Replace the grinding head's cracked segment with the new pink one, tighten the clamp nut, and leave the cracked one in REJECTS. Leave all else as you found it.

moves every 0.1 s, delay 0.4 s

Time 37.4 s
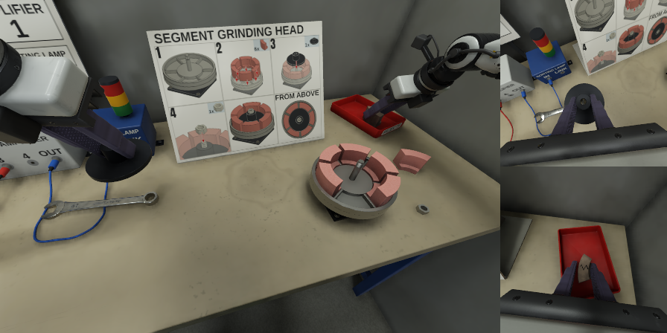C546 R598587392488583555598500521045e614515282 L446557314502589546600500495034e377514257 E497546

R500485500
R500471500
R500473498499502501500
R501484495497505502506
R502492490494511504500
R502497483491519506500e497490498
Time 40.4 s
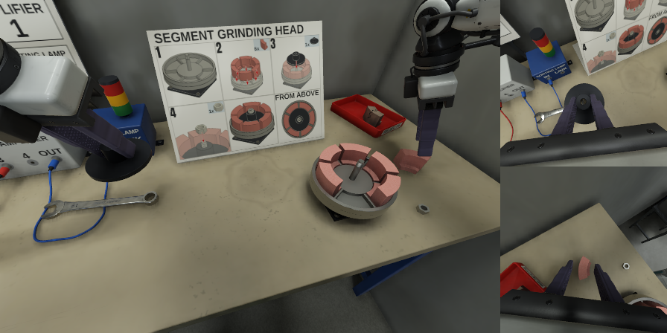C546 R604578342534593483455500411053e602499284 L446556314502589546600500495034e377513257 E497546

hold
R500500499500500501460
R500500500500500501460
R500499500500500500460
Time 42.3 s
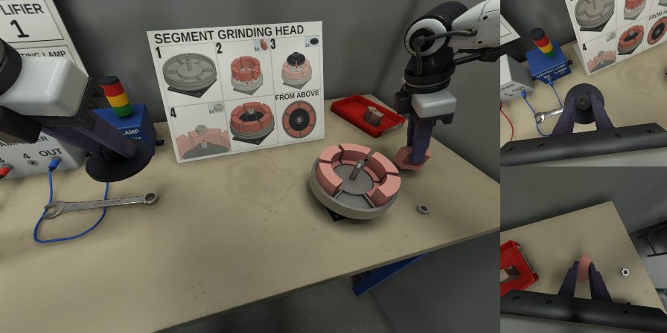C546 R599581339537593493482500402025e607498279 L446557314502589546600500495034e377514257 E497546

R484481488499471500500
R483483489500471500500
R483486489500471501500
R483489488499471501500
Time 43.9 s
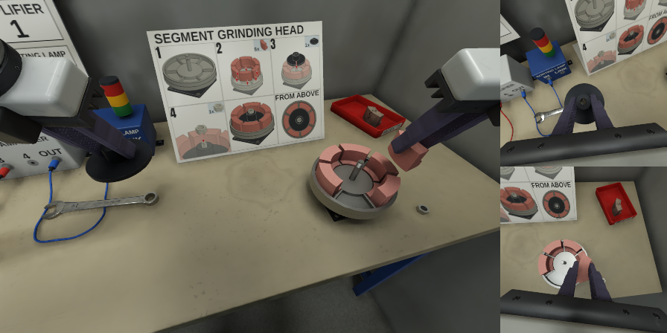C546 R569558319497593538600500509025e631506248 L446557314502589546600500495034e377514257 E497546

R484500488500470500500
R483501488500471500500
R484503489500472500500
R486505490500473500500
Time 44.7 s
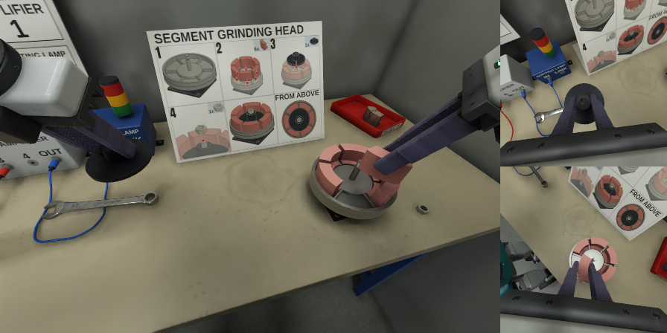C546 R554558308469593521555500584025e633511249 L446557314502589546600500495034e377514257 E497546

hold
hold
hold
R500510500500499500500
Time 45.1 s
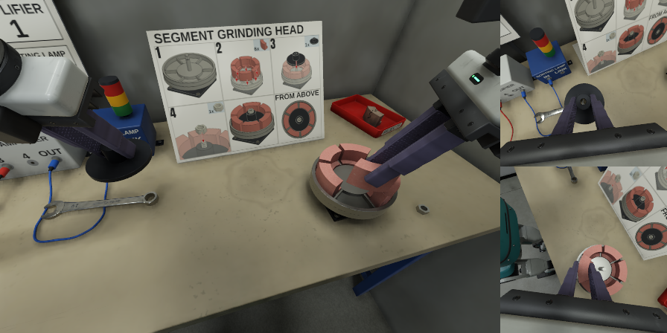C546 R550562306464593512530500595025e632512252 L446557314502589546600500495034e377514257 E497546

R501521499
R501523499
R500520500
R500516500
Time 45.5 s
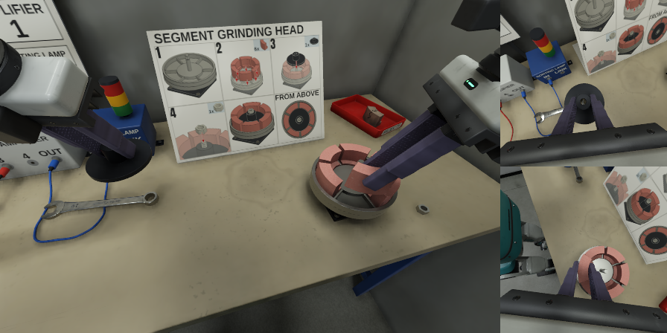C546 R550563305464593510527500596025e632512252 L446557314502589546600500495034e377514257 E497546

R500512499
R500508499
R501505500
R501503500
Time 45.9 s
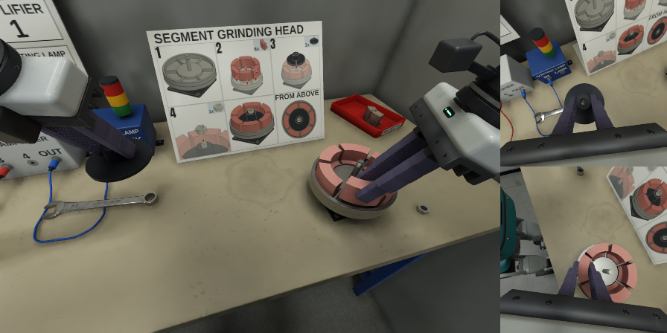C546 R550572305464593510526500597025e633515252 L446557314502589546600500495034e377514257 E497546

hold
hold
R500502500500500500517
hold
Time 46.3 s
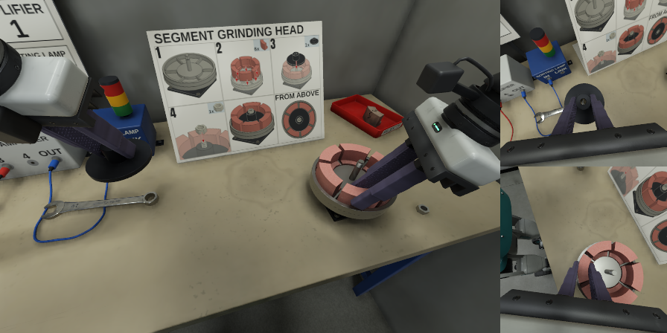C546 R550576305464593510526500597025e633516252 L446557314502589546600500495034e377514257 E497546

hold
hold
R500492499 L508498500501503500500
R501478499 L523498501501508500500
R501471501 L538499501500512500500
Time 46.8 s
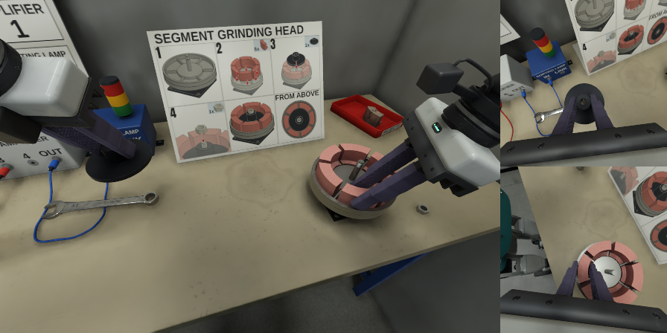C546 R550577305464593510526500597040e633516252 L446557314502589546600500495034e377514257 E497546

R501473502500501500500 L549499502500515500500
R504479507499505499518e496492503 L554499503500517500500e527489529
R510485514498511498500e496492505 L555500503501518500500e529491527
R517490525498519497500e494490506 L555500502501518500500e531493527
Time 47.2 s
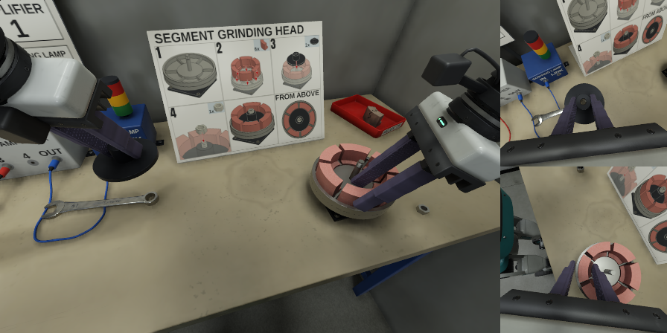C546 R550572305464593510526500597042e633515252 L451557315505589546599500490034e379513259 E497546

R524493537498527495500e492486508 L555499502500518499500e532496526
R528495545499533495500e490484510 L555499503500518499500e534498524
R529495547500535497500 L554500503501518499500e535499522
R530495547502536498500 L554499503501518499500e537501520
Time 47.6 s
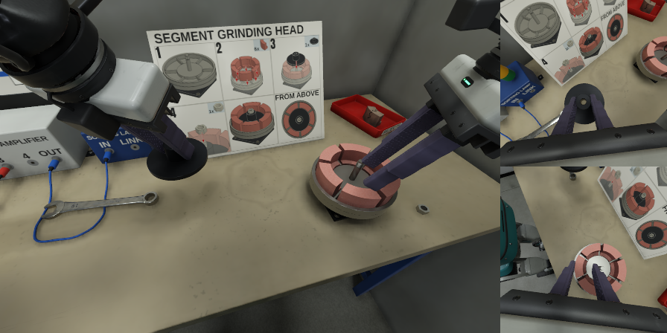C546 R552563308466593512534501594042e631511253 L474558316515589543594500465034e391509272 E497546

R530495547503536498500 L554498503501518499500e538501518
R530495547505535499500 L554499503501518499500
R530495547507535500500 L554499503501518499500
R530495547508535502500 L554499503500518500500
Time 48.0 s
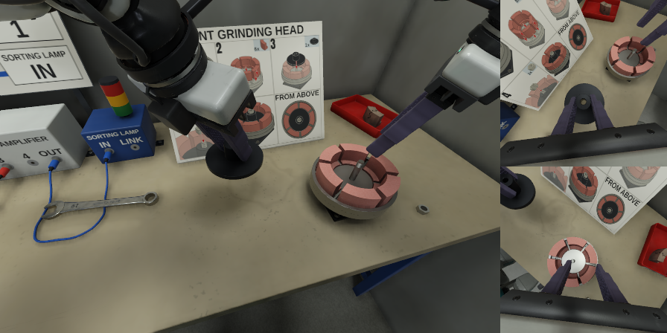C546 R563560327480595522573500568060e627505257 L498559317527589537581500441034e406507284 E497546

R530495547509535503500 L554498503500518499500
R523496536508527502500 L551499503501517499500
R511498517505512500500 L546500503501515499500
L538501502501512499500
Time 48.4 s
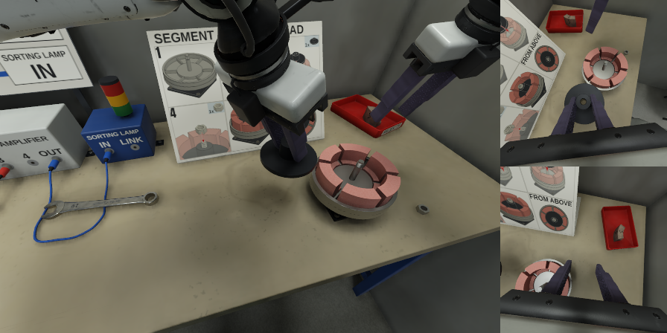C546 R577558348496594534598497520060e621499262 L523559318536589528561500421034e424509292 E497546

R500500500501500500500 L528500502501509499500
L518500502501506499500
L511500502500504499500
L507499501
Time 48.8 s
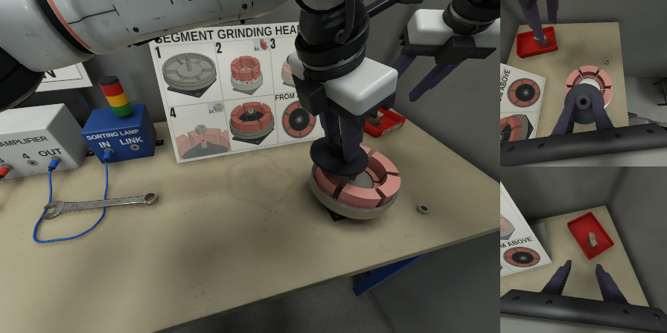C546 R586556363508590542598500482060e615495267 L545560319541589517539500408034e445513295 E497546

L503498500
hold
hold
hold
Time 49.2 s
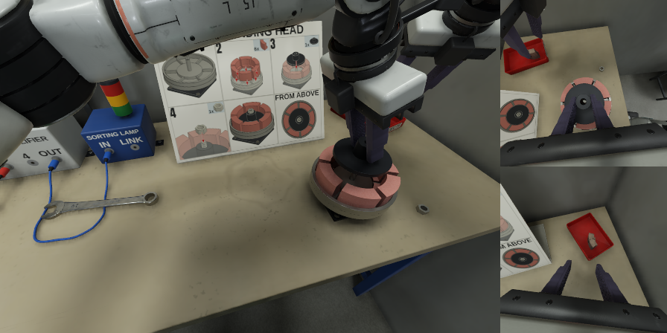C546 R586556363508590543598500482060e616495267 L555561320544589513529500404034e454515295 E497546

hold
hold
L499497499
hold
hold
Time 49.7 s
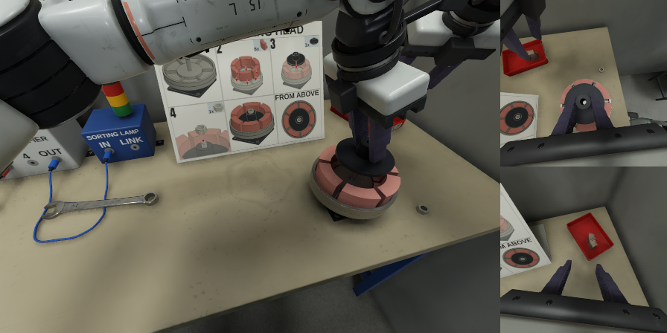C546 R586556363508590543598500482060e616495267 L556561320544589513528500404034e454516295 E497546

hold
L500503500
L500508499
L500513499
L500517500
L499520500500501500500
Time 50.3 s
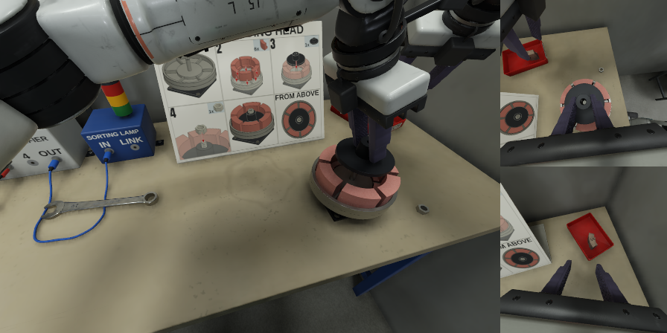C546 R586556363508590543598500482060e616495267 L556561320544589513529500404034e454515295 E497546

L499519499
L499515499
L499511500
L499505500
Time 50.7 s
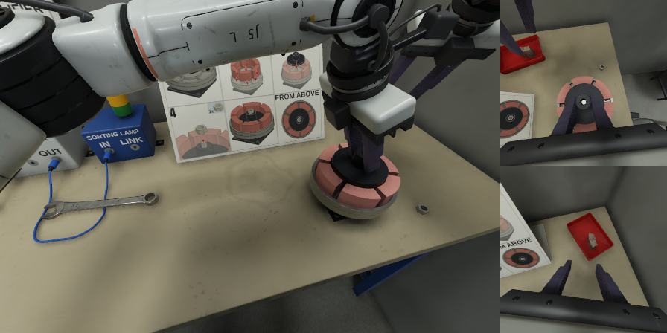C546 R586556363508590543598500482060e616495267 L556569320544589513528500404034e454518296 E497546

hold
hold
L500501500500500500520
hold
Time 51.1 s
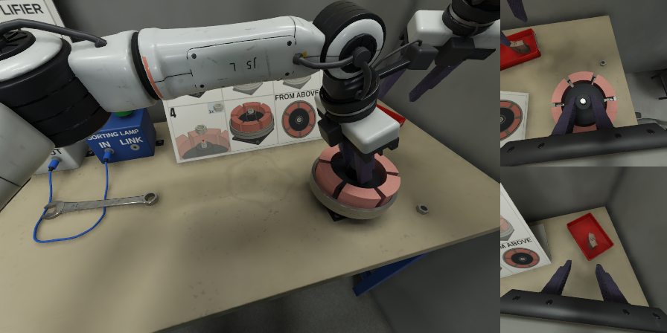C546 R586556363508590543598500482060e616495267 L556576320544589513528500404034e453522297 E497546

hold
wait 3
R501504492498493497480e505505498 L500492500
R502511480494481492500e511509494 L500477500
R504516469490470489500 L499470499500499500500
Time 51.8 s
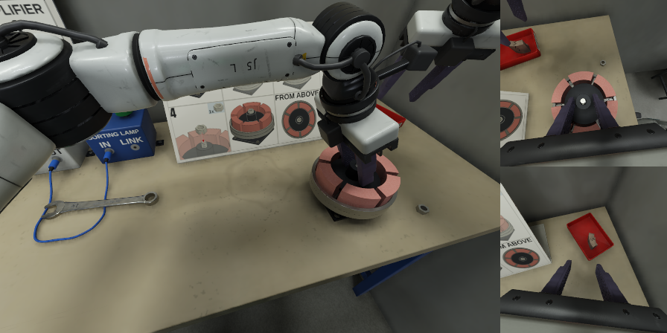C546 R586556363508590543598500482060e616495267 L556576320544589513528500404053e453523297 E497546

R505519463488464488500 L497475499
R505521461488461488500 L488482499499496501506
R505522461488460489500 L475487499498492502500
R505521461488460491500e516519487 L462491498497488503500
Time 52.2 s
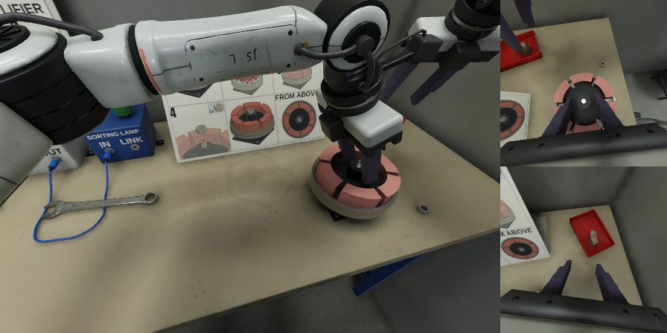C546 R587559358508591540600494496056e618498266 L556571320544589513528500404054e453520296 E497546

R504521460488459493500 L451495498496485503500
R505522460488459494500 L446497497496483503500
R505521461489459495500 L443497497496482504500
R504521462490459496500 L443498497497482504500
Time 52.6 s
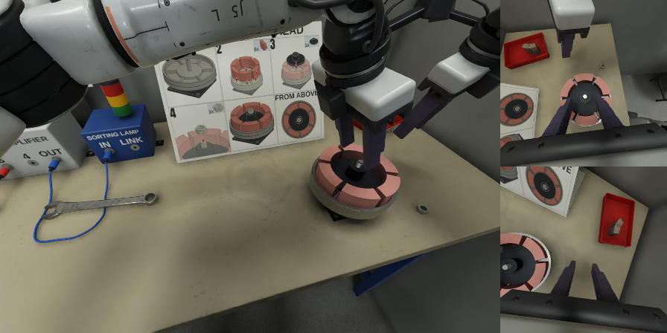C546 R589568342505596527582481553040e625503259 L550563320542590514534499406054e449515295 E497546

R504519464490461498500 L443498497497482503500
R504516469491468499500 L443498497497482503500e460492485
R503512477494476500500 L443498496498482503500e462491482
R502508486496485500500 L444497496498481503500
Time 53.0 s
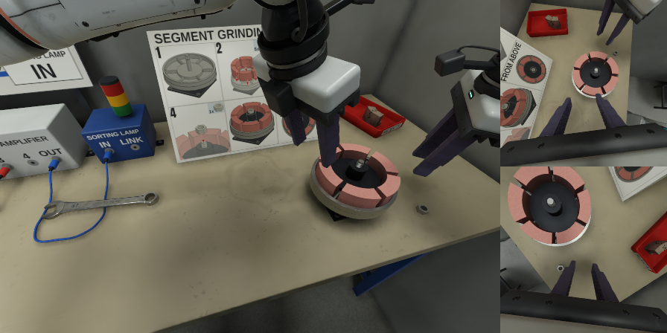C546 R591577324502599513532487594040e632512253 L527560319534592519557496418060e431511294 E497546

R501503495498494500500 L443497497499481503500
L443498498499482503500
R500500500 L443498497499482502500
L443498497500481502500
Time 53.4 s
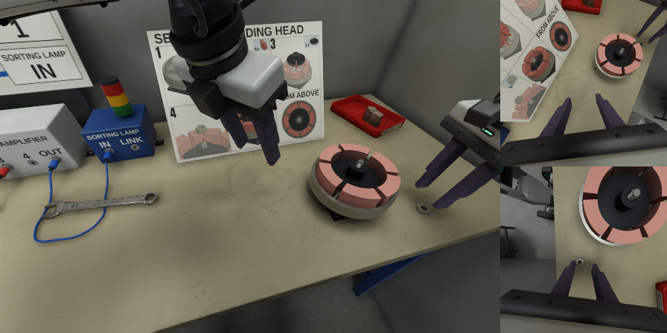C546 R592584311500600502483498599040e635520248 L502559317525594525577496437060e412508287 E497546

L443498497501481502500
L443497497501481501500e469505468
L443497497502482501500e471506466
L457498498502486501500
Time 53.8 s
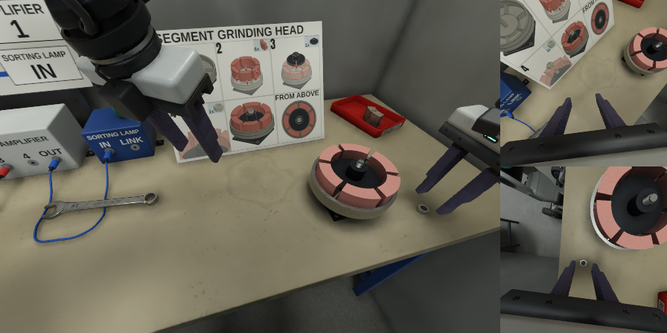C546 R593585309500600500478500598040e636520247 L477558316515594530592498461060e395508277 E497546

L480499499
hold
hold
hold
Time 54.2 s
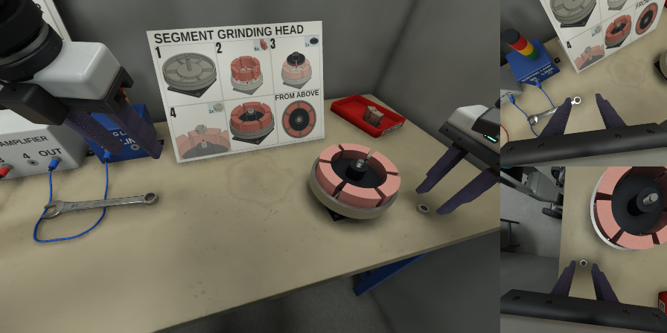C546 R593585309500600500478500598040e636520247 L451557314505594535599499489060e381511262 E497546

R500510500
R500520499
R500520499
R500514500 L500500500500499500500
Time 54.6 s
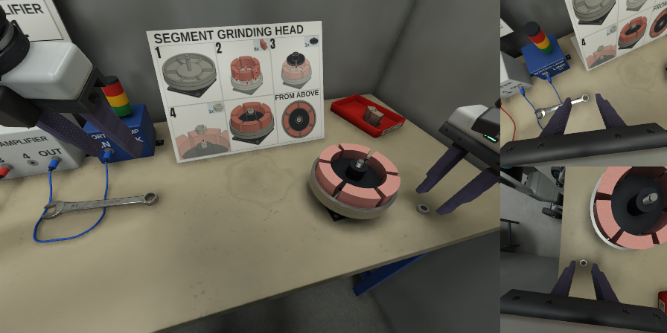C546 R593585309500600500478500598040e636520247 L446556314502593536600500495060e379512259 E497546

hold
R499502500
hold
R500500500500500500460
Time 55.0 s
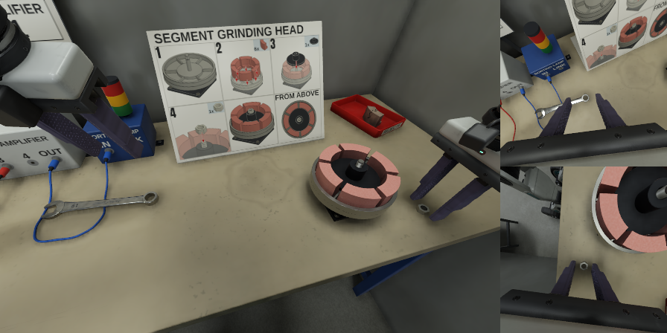C546 R593592309500600500478500598040e636522248 L446556314502593536600500495060e379512260 E497546

hold
hold
hold
hold
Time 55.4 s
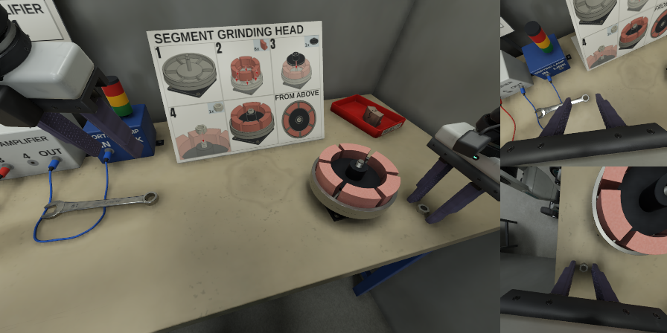C546 R592593309500600500478500598040e636522248 L446556314502593536600500496060e379512260 E497546

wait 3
R496487501500497500500
R492472502500494500500e497490504
R488461503500491500500e494484508
R486457504500489500500
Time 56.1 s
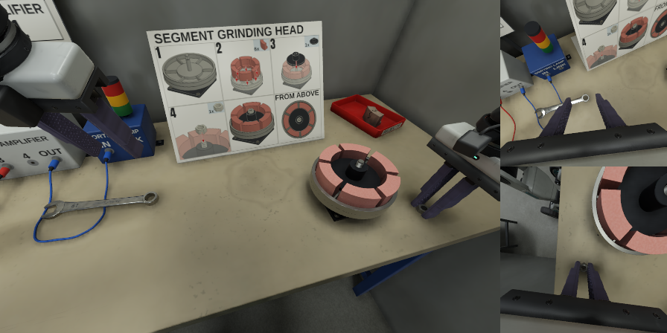C546 R593593309500600500478500598018e636522248 L446556314502593536600500495060e379512260 E497546

R484461505500488500500
R482468505499487500500
R481477505499485500500
R480484506500484500500
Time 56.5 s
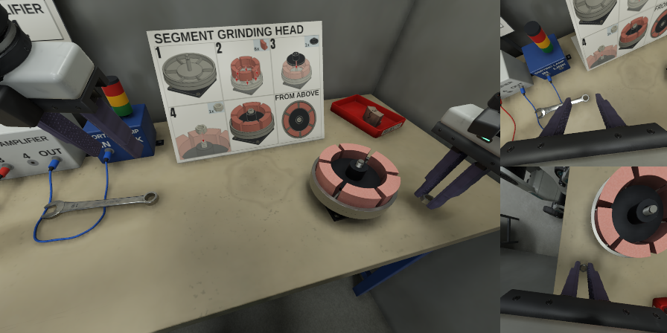C546 R589583310500600500470500595018e635518249 L446556314502593536600500495060e379512260 E497546

R479490506500484501500
R478493506500483501500
R478494507501483500500
R477495507501483500500
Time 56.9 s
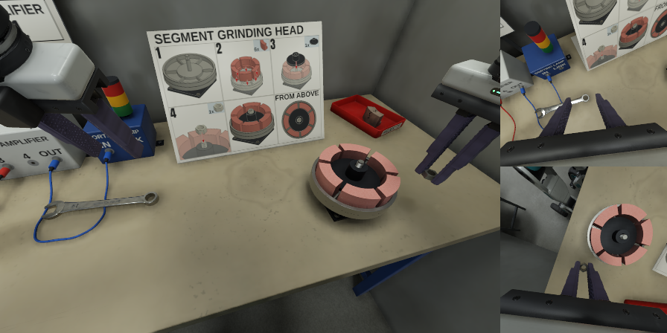C546 R582568312500600500451500587018e629507254 L446557314502593536600500495060e379512260 E497546

R477496506500483501500e487494515
R477497507500482501500e487495515
R478497507500482500500e486494515
R478498506500483500500
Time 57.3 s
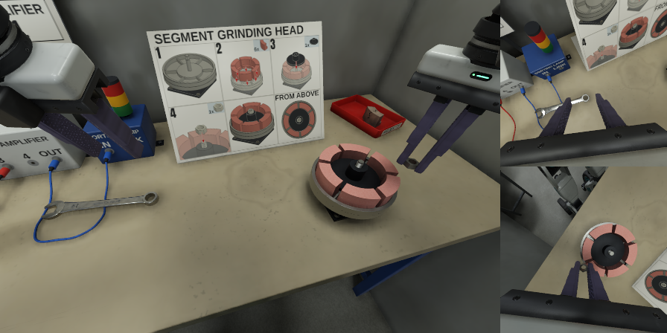C546 R572564315500600500430500571018e623501260 L446557314502593536600500495060e379512260 E497546

R481500505500485500500
R485503504500488501500
R490504503500493501500
R495504502501497500500
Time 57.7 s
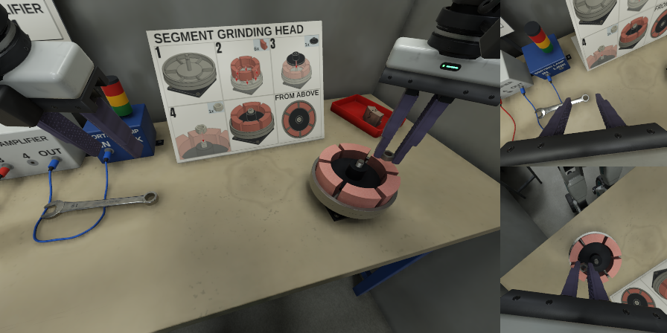C546 R562563318500600500413500550018e617497267 L446556314502593536600500495060e379512260 E497546

R499502501501499500500
hold
hold
hold
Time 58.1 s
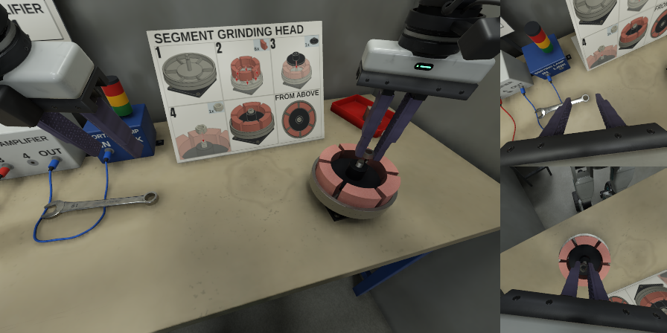C546 R555564320500600499406500533018e613496272 L446556314502593536600500495060e379512260 E497546

R500505500
R499509499
R499509499
R500507500
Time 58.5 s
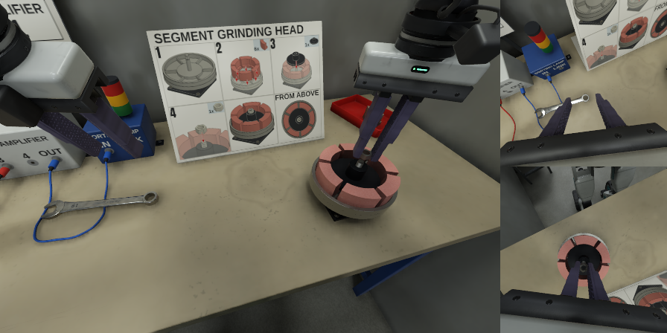C546 R555564320500600500405500532018e613496272 L446556314502593536600500495060e379512260 E497546

R500504500500502500500
R500501500500507500500
R500501500500526500500
R500501500500545500500e497493498
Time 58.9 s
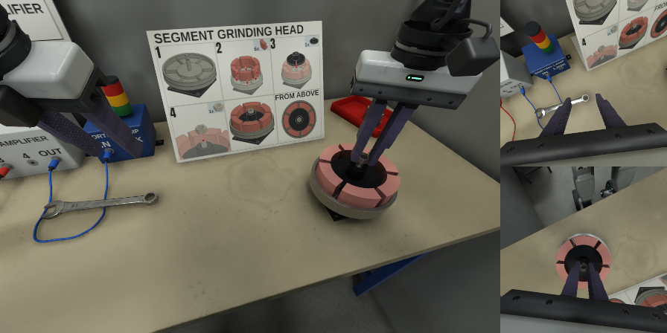C546 R554567320500600500405500532018e613497272 L446556314502593536600500495060e379512260 E497546

R500501500500552500500
R500501500500553500500
R500501500500554500500
R500501500500554500500e494490495
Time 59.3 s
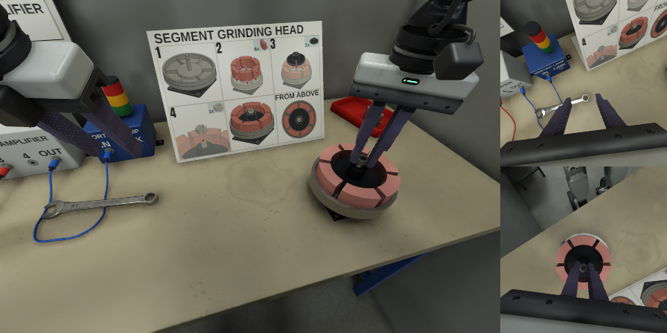C546 R555568320500600500413500549018e612496272 L446556314502593536600500495060e379512260 E497546

R500501500500554500500e498498499
R500501500500554500500e499499499
R500501499500554500500e500501501
R500501499500551500500
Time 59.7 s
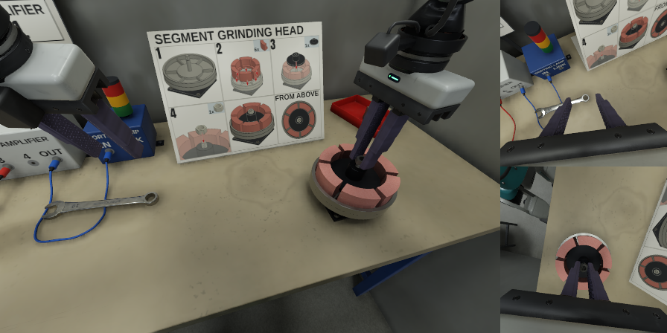C546 R554568320500600500476500597018e610491270 L446557314502593536600500495060e379512260 E497546

R500501499500531500500
R500501499500510500500
hold
hold
